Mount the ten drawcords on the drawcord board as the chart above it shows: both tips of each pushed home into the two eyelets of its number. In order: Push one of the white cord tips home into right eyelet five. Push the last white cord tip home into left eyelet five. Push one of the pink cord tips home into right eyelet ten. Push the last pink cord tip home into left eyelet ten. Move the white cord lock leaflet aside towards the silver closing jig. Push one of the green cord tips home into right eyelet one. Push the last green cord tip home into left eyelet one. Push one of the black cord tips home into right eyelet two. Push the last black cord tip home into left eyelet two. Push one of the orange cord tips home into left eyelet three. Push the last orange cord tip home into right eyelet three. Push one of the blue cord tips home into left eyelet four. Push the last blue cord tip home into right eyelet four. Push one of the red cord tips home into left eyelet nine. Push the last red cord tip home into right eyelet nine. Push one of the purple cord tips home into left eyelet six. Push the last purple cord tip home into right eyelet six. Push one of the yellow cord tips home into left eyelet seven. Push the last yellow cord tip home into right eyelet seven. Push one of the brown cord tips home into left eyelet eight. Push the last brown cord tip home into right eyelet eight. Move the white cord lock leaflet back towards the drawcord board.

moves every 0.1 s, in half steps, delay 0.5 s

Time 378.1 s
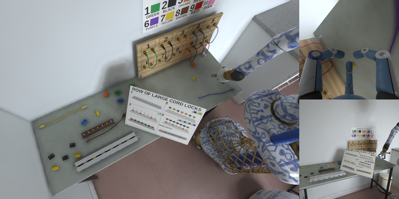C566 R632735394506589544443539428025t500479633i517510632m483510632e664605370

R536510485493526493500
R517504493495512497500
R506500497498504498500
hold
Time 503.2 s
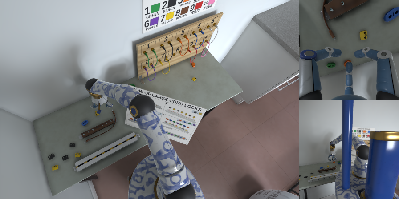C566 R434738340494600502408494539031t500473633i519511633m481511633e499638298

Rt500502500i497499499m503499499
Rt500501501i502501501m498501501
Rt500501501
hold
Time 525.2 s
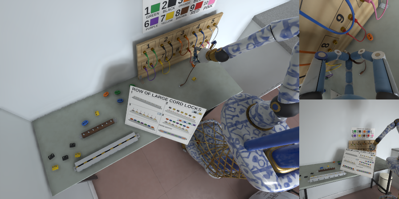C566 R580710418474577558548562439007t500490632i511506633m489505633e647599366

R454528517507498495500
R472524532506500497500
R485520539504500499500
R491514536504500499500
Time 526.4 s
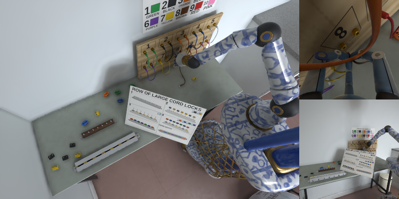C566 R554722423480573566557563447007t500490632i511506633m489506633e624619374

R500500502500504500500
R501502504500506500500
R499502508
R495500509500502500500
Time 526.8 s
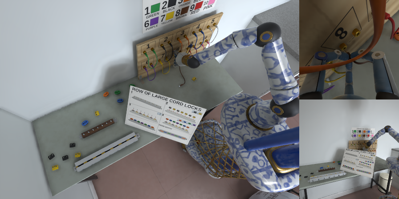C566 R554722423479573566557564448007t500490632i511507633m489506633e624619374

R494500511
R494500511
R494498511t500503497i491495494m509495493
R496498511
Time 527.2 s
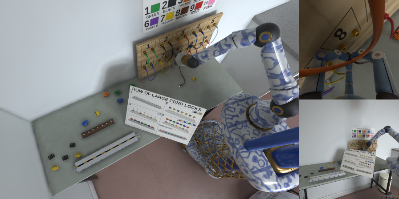C566 R554723424481573566555564446007t500490632i511507633m489506633e624620375

hold
Rm509496494
hold
Rt500500501
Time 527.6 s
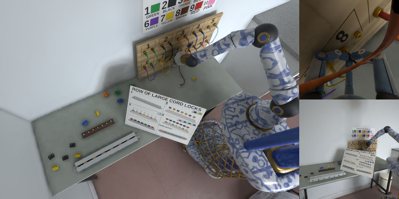C566 R553723425482573566555563446007t500491631i511507633m489506633e623621375

hold
hold
hold
hold
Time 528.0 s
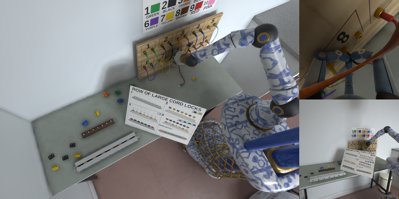C566 R553723426482573566555563446006t500493629i511506632m489505633e623621375

hold
hold
hold
Rt500499501
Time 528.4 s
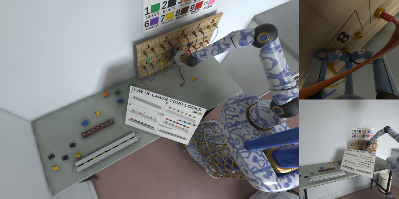C566 R553723426482573566555563446006t500493629i511507633m489506633e623621375

Rm510496493
hold
hold
hold
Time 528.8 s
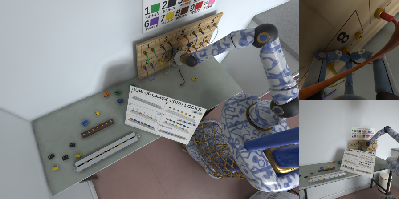C566 R553723426482573566555563446006t500493629i511507633m489506633e623621375

hold
hold
Ri490496493
hold
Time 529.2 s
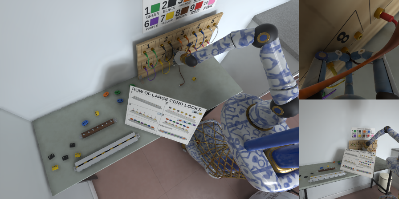C566 R553723426482573566555563446006t500492629i511506632m489506633e623621375

hold
R498500502i492497495m508497495
R500500500i497499498m503499498
Rt500499500i501500500m500501500
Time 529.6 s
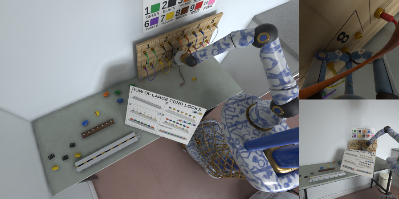C566 R553723426482573566555563446006t500492629i511506632m489506633e623621375

R502500500502500502500i501501500m499501500
R502502500507500503500t500498500i502501500m498501500
R504504497513498508500t500497500i502502500m498501500
R504508497524496513500t500494501i505503500m495503500
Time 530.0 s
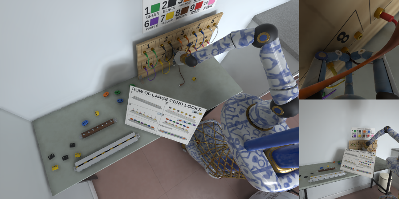C566 R553723426482573566555563446006t500492630i511506632m489505633e623621375

R505510495531496518500t500493502e490524512
R503510495527496516500t500493502i502501500
R501506496520496513500t500501502i497498500m504499500
Rt500504501m505498500
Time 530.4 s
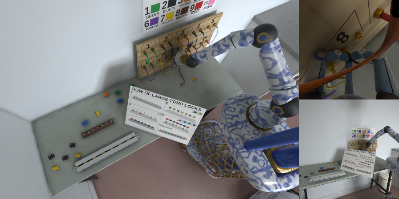C566 R553723426479569570553568449010t500490630i513507633m487506633e623621375

Ri496497500
Rt500499500i496497500m505497500
Ri500500499m505497500
hold
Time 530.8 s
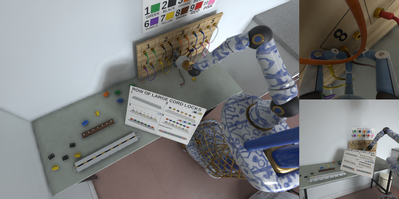C566 R554725425471553580546581464020t500483632i516509633m484509633e621626377

Rt500504498i495498496m504498496
Rt500509495i487493492m510494491
Rt500514491i481489486m516491484
Rt500511493i485492489m513493489
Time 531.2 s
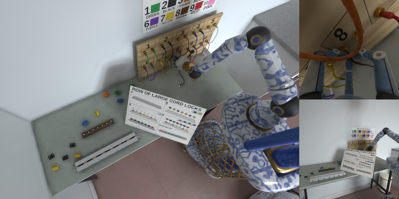C566 R554725425470551581546582465012t500485633i513507633m489506633e620626377

R502502500500500500500t500511493i485491489m514494489
Rt500512492i484491487m516493487
Rt500513492i482490486m517492485
hold
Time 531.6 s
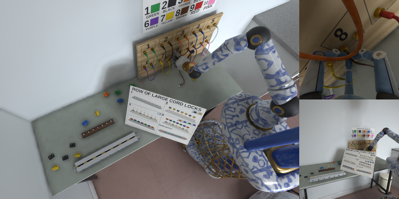C566 R554724425470551581546582465008t500487632i512507632m491504632e620626377

Rt500513492
Rm518492485
R501504504496502499500
R499502506
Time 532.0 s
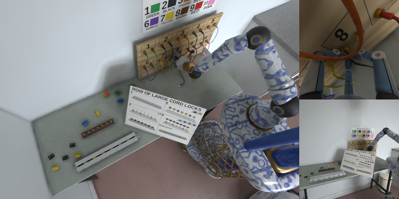C566 R554724425470550581546582466007t500488631i511506631m491503632e620626377

R496502511495502497500
R494502515495502497500
R495504519
R495504521
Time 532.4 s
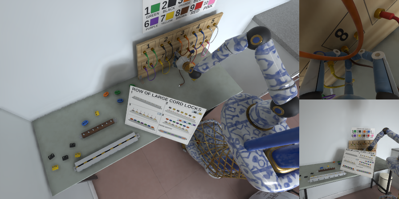C566 R554724425470551581546582465007t500488631i511507631m491503632e620626377

R493506521
R495506521
hold
hold
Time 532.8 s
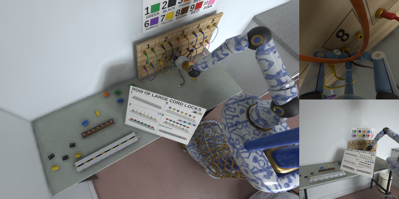C566 R553724426471553580547580463007t500489630i511507631m491504632e620625376

hold
hold
hold
hold
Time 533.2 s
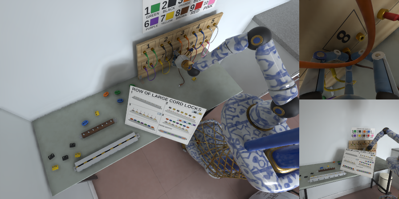C566 R552724427471553580547580463007t500490629i511508631m491505632e620626376

hold
hold
hold
hold
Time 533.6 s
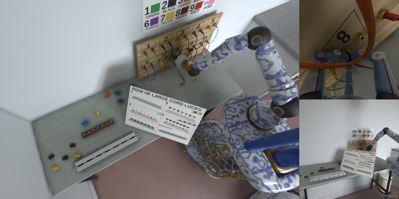C566 R552724427471553580547580463007t500490629i511508631m491505632e620626376

R498504514t500507496i486490489m514493488
R500504512t500499500i496496496m503499496
R501506508t500491503i505501501m494504501
R503504504t500490504i507502502m491506502
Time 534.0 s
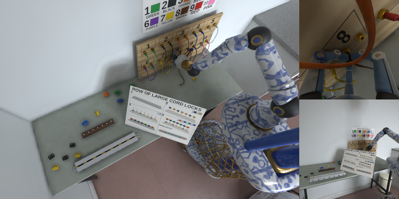C566 R552724427471553580547580463007t500490629i511508631m491505632e620626376

R502502498t500489504i508503502m491507502
R504496487t500495502i505503502m494504502
R505490481498500500500t500499500i502501500m498501500
R508480475494500499500t500501500
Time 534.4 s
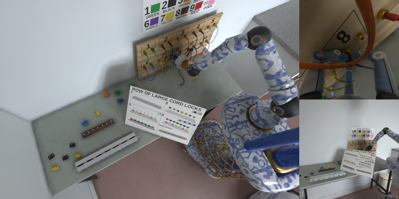C566 R552724427472553580547580463009t500488629i512508631m489505630e620626376

R511468466487498496500m501499500
R516454455477500493500
R516448447467502495500
R517450449460510502500e550436470
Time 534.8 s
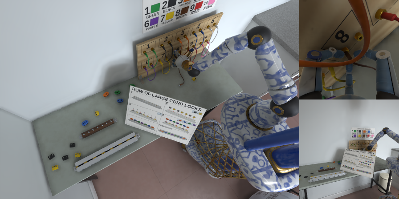C566 R553723425472554579546580462027t500478633i518510633m481511633e620624376

R516458455457520512500
R512472470458538528500
R511486480461556540500
R510496488463568548500
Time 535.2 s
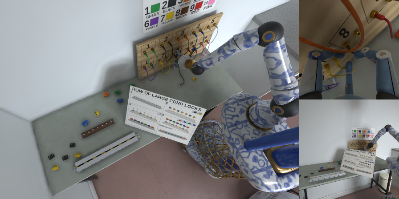C566 R556715416473566570549572451026t500479633i518510632m482510633e627612370

R509500493463574550500
R509502495465578550500
R509502495465578548500e518502512
R509502495464580546500e520502511
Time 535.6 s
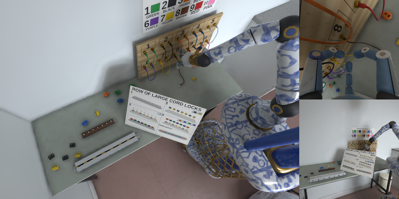C566 R559709408476579556519560423026t500479633i518510632m482510633e635605367

R509502495464580544500e515500508
R509502495466580541500e513498504
R509502495465582539500e512498502
R511504494463584538500e512500502
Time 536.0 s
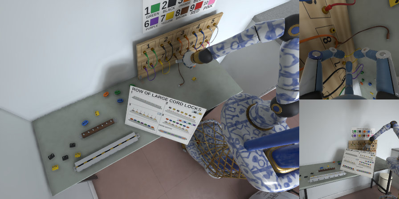C566 R561709406476584548455534418026t500479633i518510632m482510633e638604368

R511508492463584536500e511502504
R511516490460584532500e510508513
R512528488456584529500
R514540486449586524500
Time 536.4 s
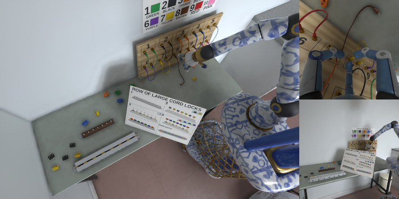C566 R563710405476588540410495456026t500479633i518510632m482510633e641604369

R514548484446586520500
R514550484445588514500
R516552484445588508500e512546543
R518552483446588502500e513550545
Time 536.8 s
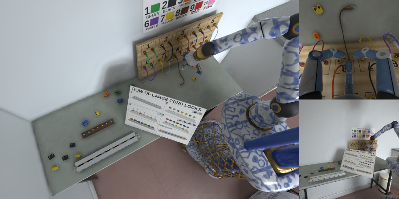C566 R565713403476593528407470522026t500479633i518510632m482510633e643605372

R516554484445590498500
R516554484446590492500
R516552484447586485500
R514546484453578483500
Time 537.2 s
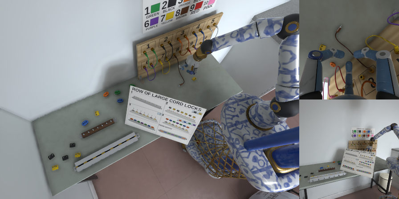C566 R568724399478597504446484582026t500479633i518510632m482510633e645613379

R510540486459566482500e497546523
R509530491470548486500e501538518
R505518493482528490500e499522510
R503508495491514495500
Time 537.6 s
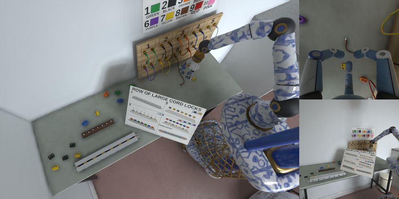C566 R571735395479596480509522597026t500479633i518510632m482510633e645624387

R502502498498504498500
hold
hold
R500498502500506500500
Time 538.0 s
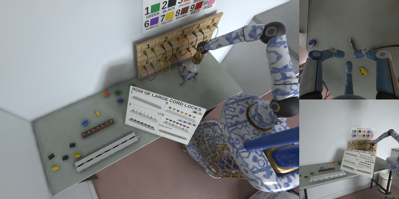C566 R573741392479592466546540580026t500479633i518510632m482510633e645631390

R500498502500516502500
R500498502499530504500
R502498502499542504500
R503500504497548505500
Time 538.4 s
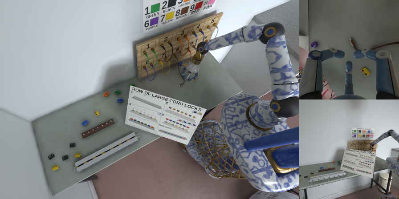C566 R573742392479592466547540578026t500479633i518510632m482510633e645632391

R503500504495546507500
R503500504495536505500
R500500500497522505500
R500500500498510502500
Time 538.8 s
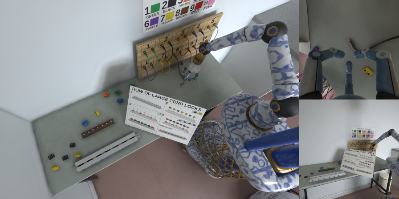C566 R573742392471591470562542567026t500479633i518510632m482510633e647629390

hold
hold
hold
R493510495498500502500
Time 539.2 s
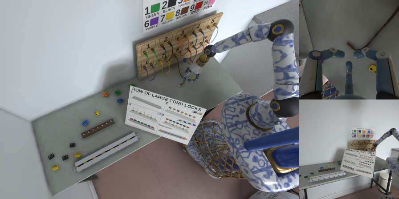C566 R573742393461589476575546547026t500479633i518510632m482510633e650626389

R487522492497500505500
R478536487495500509500
R475544483494500511500
R480544485495500509500
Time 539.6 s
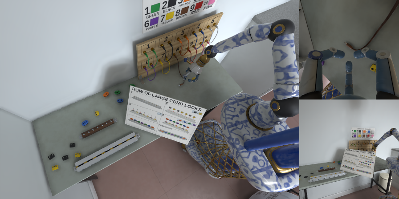C566 R573742393460589476576546546026t500479633i518510632m482510633e651626389

R484536490497500507500
R491526493
R495520497
R498516498
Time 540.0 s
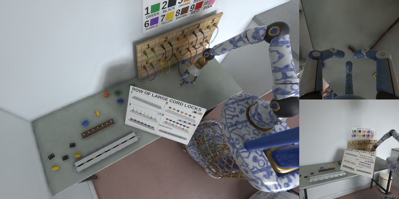C566 R569748390456585473573552544026t500479633i518510632m482510633e650634393

R498510498
Rm500501500
Ri500501501
hold
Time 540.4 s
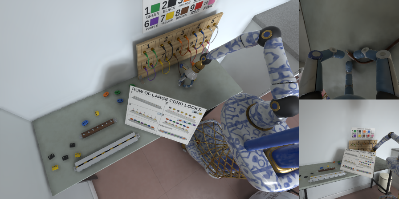C566 R566755389453584472572555543026t500479633i518510632m482510633e649641395

Ri499501501m500502501
hold
R500500498
R502498498t500503500i498500501m502501501
Rt500505500i496498501m504499501
R502502500t500505500i496498500m504498500
R500504500t500505500i495497500m504497500
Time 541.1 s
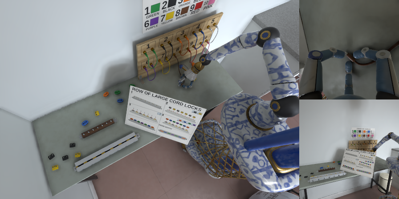C566 R566755389454584472572554543025t500479633i518510632m482509632e649642395

R500506500t500504500i495497500m505497500
R500506500t500504500i495498500
R500508500t500499500i495498500m505498500
Rt500500499i498500499m502500499
Rt500503498i496498497m505499497
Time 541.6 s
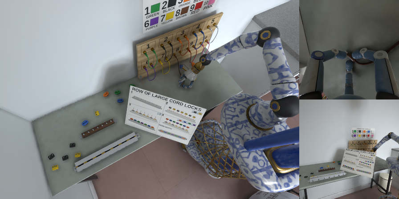C566 R567756389453584472572554543016t500485633i514508633m486508633e649642395

R498500498i495499496
R498490498m505500497
R496472503505500493500e484466486
R495458507510500484500t500502499i494498496m507498495e461438469
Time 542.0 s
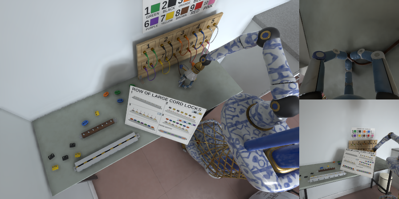C566 R567756389453584472572554543010t500485633i511505633m488504633e649642395

R491460507511500480500i493498495e446436461
R491468509511502480500t500502499i492498495m508497494e446446459
R495480507508500487500t500502499i491498494m509497494
hold
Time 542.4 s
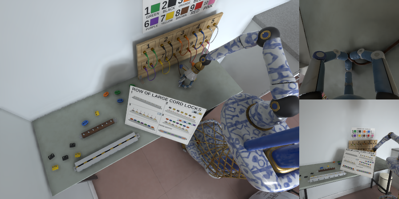C566 R567753389455585473573553544008t500488631i511505633m488505633e648639394

Rm510497493
Rt500501500
R498500500
R498498502504492501500i490498494
